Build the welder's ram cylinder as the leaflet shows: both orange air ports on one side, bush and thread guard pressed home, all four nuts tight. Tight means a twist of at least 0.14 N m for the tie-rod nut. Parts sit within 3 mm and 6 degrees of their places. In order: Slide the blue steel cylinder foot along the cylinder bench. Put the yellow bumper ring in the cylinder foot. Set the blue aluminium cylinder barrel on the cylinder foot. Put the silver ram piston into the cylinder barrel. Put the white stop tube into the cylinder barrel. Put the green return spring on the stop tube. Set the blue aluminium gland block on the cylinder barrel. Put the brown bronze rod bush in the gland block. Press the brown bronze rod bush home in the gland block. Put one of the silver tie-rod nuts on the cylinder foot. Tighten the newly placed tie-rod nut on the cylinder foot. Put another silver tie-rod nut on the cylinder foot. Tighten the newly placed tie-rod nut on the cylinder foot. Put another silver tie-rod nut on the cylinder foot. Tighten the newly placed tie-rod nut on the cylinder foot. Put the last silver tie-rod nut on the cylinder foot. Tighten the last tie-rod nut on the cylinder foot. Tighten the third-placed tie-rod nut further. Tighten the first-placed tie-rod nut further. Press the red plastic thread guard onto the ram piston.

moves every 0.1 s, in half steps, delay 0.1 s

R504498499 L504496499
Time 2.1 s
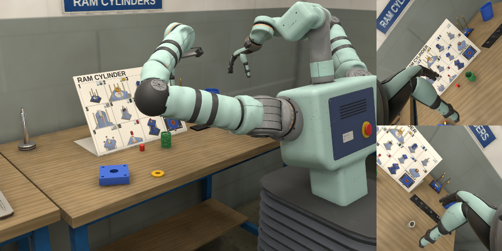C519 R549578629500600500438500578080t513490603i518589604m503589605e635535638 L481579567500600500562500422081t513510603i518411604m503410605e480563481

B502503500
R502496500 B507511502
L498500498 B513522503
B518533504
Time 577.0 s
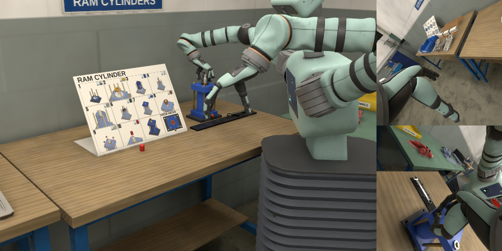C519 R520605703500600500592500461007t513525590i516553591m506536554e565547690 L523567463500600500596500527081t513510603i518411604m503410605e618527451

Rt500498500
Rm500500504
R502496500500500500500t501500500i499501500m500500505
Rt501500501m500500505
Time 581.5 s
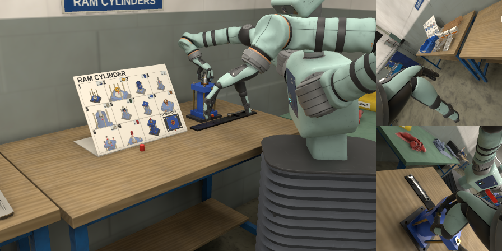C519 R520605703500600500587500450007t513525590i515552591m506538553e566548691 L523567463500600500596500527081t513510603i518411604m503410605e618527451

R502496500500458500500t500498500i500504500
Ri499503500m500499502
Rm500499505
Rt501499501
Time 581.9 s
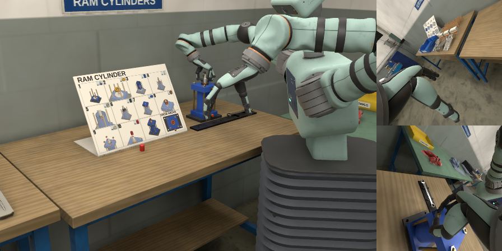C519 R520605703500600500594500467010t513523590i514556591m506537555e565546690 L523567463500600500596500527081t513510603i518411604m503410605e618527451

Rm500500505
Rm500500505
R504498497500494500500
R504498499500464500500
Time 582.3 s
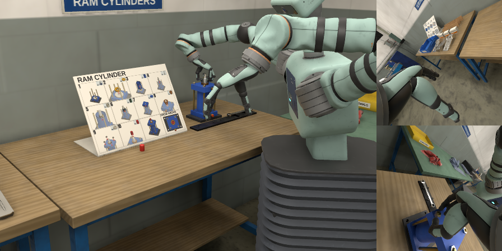C519 R520605703500600500595500468011t514522591i514556591m506537561e565546690 L523567463500600500596500527081t513510603i518411604m503410605e618527451

R504496499500434500500
R504496499500420500500
R504496499500424500500
R502496500500454500500m499500501
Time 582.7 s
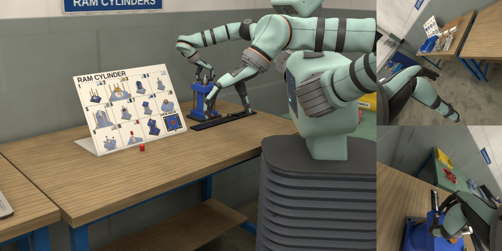C519 R520605703500600499597500523011t514522591i514556591m506537562e568542690 L523567463500600500596500527081t513510603i518411604m503410605e618527451

R502498500
hold
hold
Rt500503500i500497500
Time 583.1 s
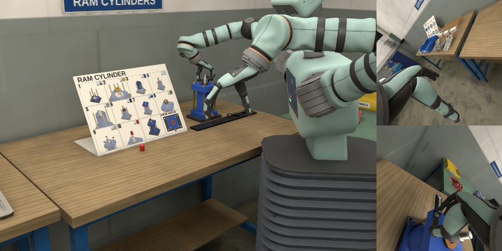C519 R520605703500600499596500529011t514522591i514556591m505537562e568542690 L523567463500600500596500527081t513510603i518411604m503410605e618527451

Rt500505500i500495500
hold
R502496500500506502500i500495500
R502496500502530502500t501500500i500497500
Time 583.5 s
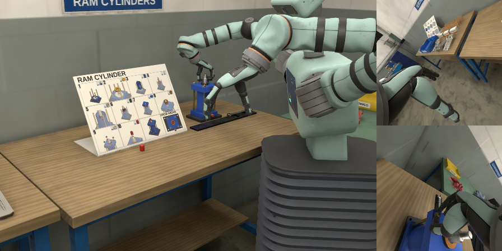C519 R520605703500600500596500527005t514526591i515552592m505537562e568542690 L523567463500600500596500527081t513510603i518411604m503410605e618527451

R502498500500558500500t501502498i501496498m500500499
R502498500500576500500t501509495i502491494m500500497
R500498500500584500500t502516491i503485490
R500498500500586500500t502515492m500500497
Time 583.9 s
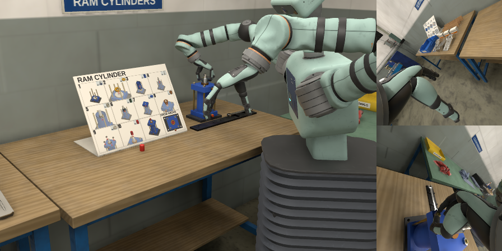C519 R520605703500600500596500474003t513527590i516550591m505537560e565545690 L523567463500600500596500527081t513510603i518411604m503410605e618527451

R502498500500586500500t504516492i503484491m500500497
R502498500500580500500t504514493i502485492
R502498502500568500500t505513493i502487493m501500497
R502498502500540502500t505511494i502489494
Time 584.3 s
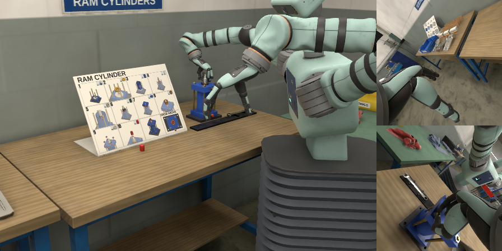C519 R520605703501600500565500424002t512528590i515549591m505537557e568550693 L523567463500600500596500527081t513510603i518411604m503410605e618527451

R502500502500514502500t505509496i502491495m500500498
Rt505508497i502492496m500500498
Rt504506497i501493496m500500498
R502500502t503504498i500495497
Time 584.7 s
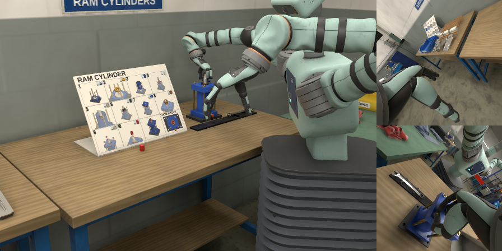C519 R520605703500600501560500420002t513528590i516549592m505537554e569551693 L523567463500600500596500527081t513510603i518411604m503410605e618527451

Rt501502499i500498499m500500501
R502500502500492500500t499500500i500501500
R502500502500466500500t499499500
R502500500500438500500t499497500i500502500
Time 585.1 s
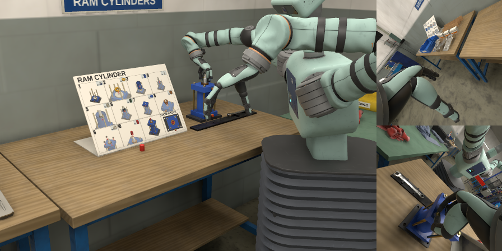C519 R520605703500600500568500427003t513528590i516550592m505537555e568550692 L523567463500600500596500527081t513510603i518411604m503410605e618527451

R504498497500424500500t500496501i500502500
R504496497500428500500t500494502i500506500m500500501
R502496500500456500500t501497501i499506500m500500504
Rm500500505
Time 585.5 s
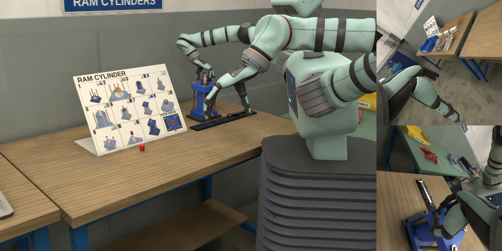C519 R520605703500600500594500466011t513522591i516555592m505537556e565546690 L523567463500600500596500527081t513510603i518411604m503410605e618527451

R502498500500498500500t502500499i499501500m500500505
hold
R502498500500494500500t501500500m500500502
R504496499500466500500
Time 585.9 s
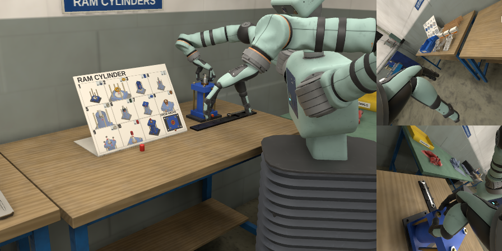C519 R520605703500600500595500469011t514522590i515556591m505537561e565546690 L523567463500600500596500527081t513510603i518411604m503410605e618527451

R504496497500436500500m500500501
R502498498502424500500
R502496500500428500500
R504496499500456500500
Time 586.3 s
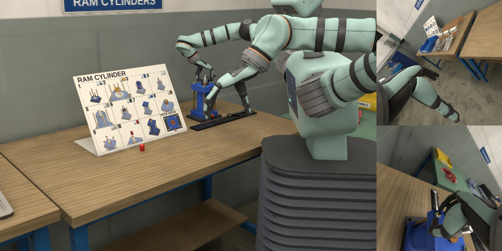C519 R520605703500600500598500521011t514522591i515556592m505537562e567542690 L523567463500600500596500527081t513510603i518411604m503410605e618527451

R504498499500484500500
hold
hold
Rt500503500i500497500
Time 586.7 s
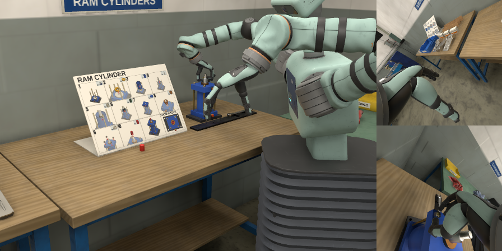C519 R520605703500600500596500528011t514522591i515556592m505537562e568542690 L523567463500600500596500527081t513510603i518411604m503410605e618527451

R502496500500502502500t500505500i500495500
Ri500495500
R502498500500506500500i500495500
R502498500500532500500
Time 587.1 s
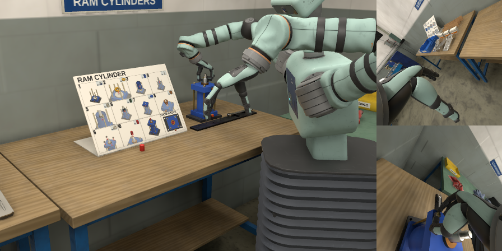C519 R520605703500600500597500525005t514527591i515551592m505537562e568542690 L523567463500600500596500527081t513510603i518411604m503410605e618527451

R502496500500558500500t500499499i500498499
R500498500500574500500t501507495i502492495m500500498
R500498500500584500500t502514492i503486491m500500497
R500498498500586500500t502515492i503484490
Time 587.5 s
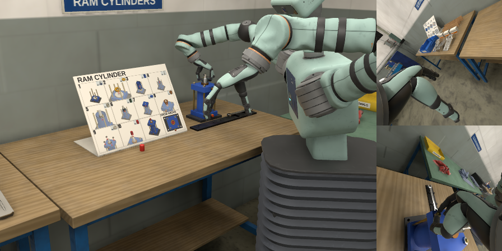C519 R520605703500600500596500472004t514527590i516550591m506537561e565546690 L523567463500600500596500527081t513510603i518411604m503410605e618527451

R500498498500586500500t503516492i503483490m500500497
R502498500500580500500t504515493i503484491m500500497
R502498502500568500500t504513493i502487492
R502498502500540500500t505511495i502489494m500500497
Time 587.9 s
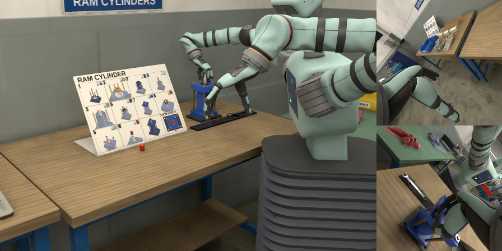C519 R520605703501600500563500423002t512528590i515549591m506537557e569551693 L523567463500600500596500527081t513510603i518411604m503410605e618527451

Rt505509496i502491495
Rt504508497i501492496m500500498
R502500502500500502500t504506497i501493496m500500498
Rt504505498
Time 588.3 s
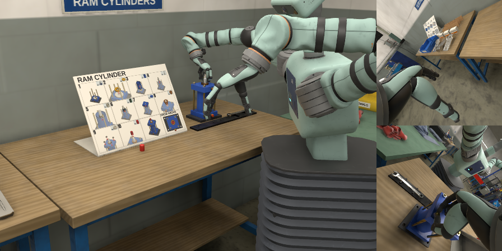C519 R520605703500600500559500419003t513528590i515549592m506537555e570551693 L523567463500600500596500527081t513510603i518411604m503410605e618527451

Ri501494497m500501498
Rt503503499i501496498m500501499
Rt500501499i500498499m500500501
R502500502500492500500t499500500i500501500
R502500502500464500500t499498500
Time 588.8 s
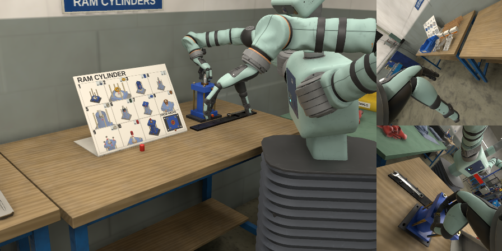C519 R520605703500600500559500419003t513527590i515550592m506537554e569551693 L523567463500600500596500527081t513510603i518411604m503410605e618527451

R502500500500436500500i500502500
R502498498500424500500t500497501i500502500
R502496498500426500500t500495500i499506500m500500501
R504496499500454500500t501497500i499506500m500499504
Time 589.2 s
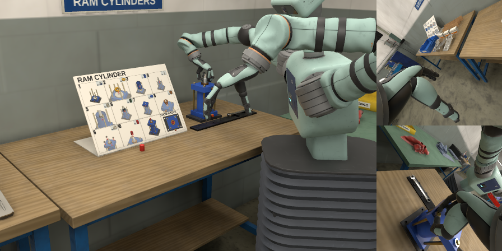C519 R520605703500600500589500455007t513525590i515552592m506537554e565547690 L523567463500600500596500527081t513510603i518411604m503410605e618527451

Rt501498500m500500505
Ri499501500m500500505
R502498500m500500504
Ri500499500
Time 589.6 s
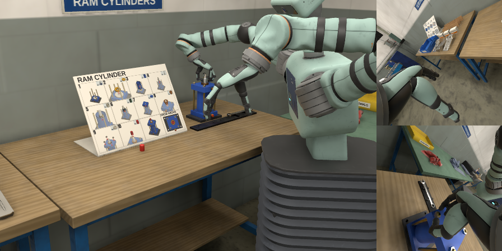C519 R520605703500600500594500467011t514523590i514557592m506537560e565546690 L523567463500600500596500527081t513510603i518411604m503410605e618527451

Rm500500502
R502498500502494500500
R504498499500466500500
R504496499500438500500
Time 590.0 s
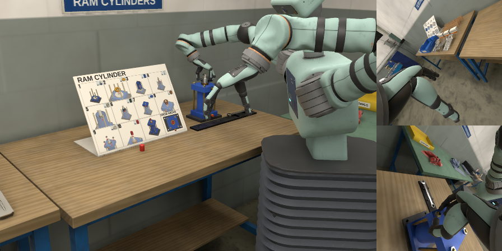C519 R520605703500600500596500472011t514523590i514556591m506536562e565546690 L523567463500600500596500527081t513510603i518411604m503410605e618527451

R502496500500426502500
R502496498500428500500
R504496497500456500500
R502496500500486500500
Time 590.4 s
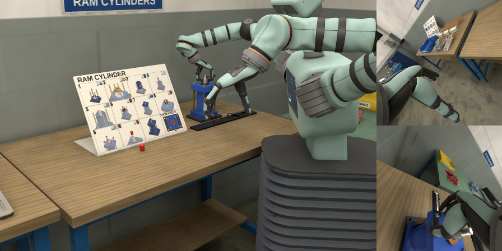C519 R520605703500600500597500523011t514522590i514556592m506536562e568542690 L523567463500600500596500527081t513510603i518411604m503410605e618527451

hold
hold
Rt501502500i500497500
Rt501504500i501495500
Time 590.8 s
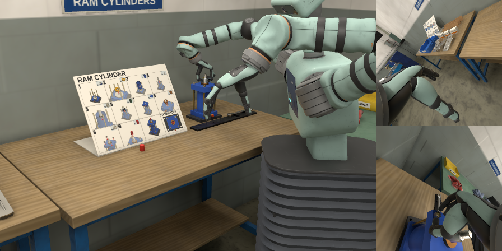C519 R520605703500600500597500526011t514523590i514556592m506536562e568542690 L523567463500600500596500527081t513510603i518411604m503410605e618527451

Rt501504500
R504498499500506500500t500504500i500495500
R502498500500530500500i500497500
R500498498500558500500t500498500i500499500
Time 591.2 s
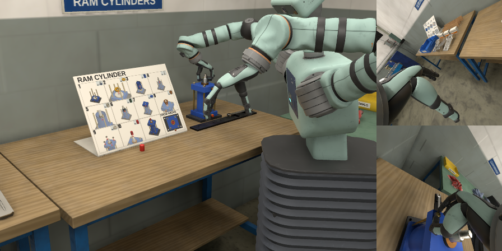C519 R521605703500600500598500521004t515526590i515551592m506536562e567543690 L523567463500600500596500527081t513510603i518411604m503410605e618527451

R500498500500574502500t501503498i501496497m500500499
R502498500500582502500t501510495i502489493m500500497
R502498500500586500500t502516492i503484490
R500498500500584500500i503485491m500500497
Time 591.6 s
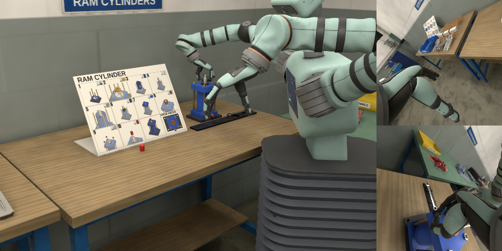C519 R520605703500600500593501464004t514527590i515550591m506537560e566547691 L523567463500600500596500527081t513510603i518411604m503410605e618527451

R500498500500578500500i503484491m500500497
R502498500500568500500t504514493i503486492
R502498502500540500500t504512494i502488493m500500497
Rt504510495i501489494
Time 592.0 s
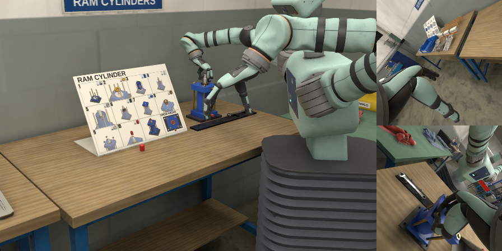C519 R520605703501600500560500420002t512528590i515549591m506537557e569551693 L523567463500600500596500527081t513510603i518411604m503410605e618527451

Rt505509496i502491495m500500497
Rt504507497i500492496
Rt502505498i497494497
Rt500502499i500498499m500500501
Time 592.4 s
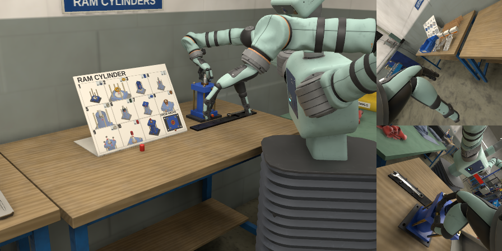C519 R520605703501600500559500419002t513528590i516549592m506537554e569551693 L523567463500600500596500527081t513510603i518411604m503410605e618527451

R502498502500492502500t500499500i504499500
R502498500500464502500i503500500
R504500499500436500500t500497500i502501499
R502498500500424500500t500497500i501502499
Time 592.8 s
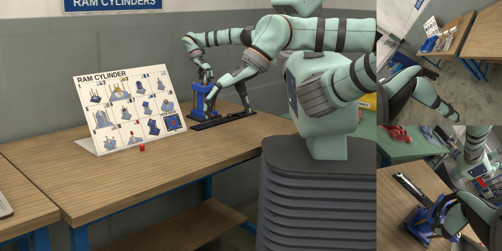C519 R520605703500600500573500431003t513527590i520549592m506537555e567549692 L523567463500600500596500527081t513510603i518411604m503410605e618527451

R502498498500426500500t500494501i500507500m500500502
R504496497500454500500t501496500i497507500m500500505
R504496499500484500500t501499500i496505500m500500505
Rm500500505
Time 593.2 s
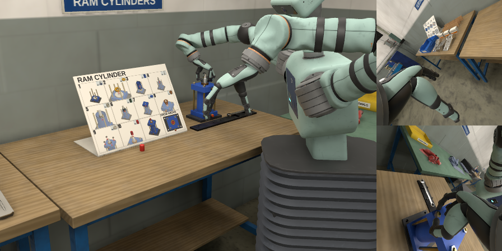C519 R520605703500600500594500467012t513522590i518556592m506536558e566547690 L523567463500600500596500527081t513510603i518411604m503410605e618527451

Ri497500500
R502496500502494500500
R502496498502466500500
R502498498500438500500
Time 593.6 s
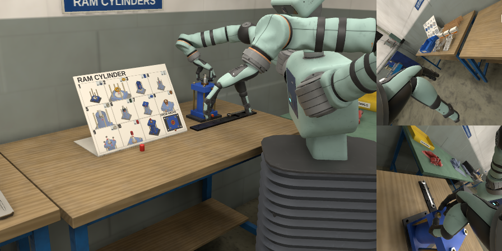C519 R520605703500600500596500473011t514523590i515556591m506536562e565546690 L523567463500600500596500527081t513510603i518411604m503410605e618527451

R504496499500426500500
R504496499500430500500
R502496500500456500500
hold
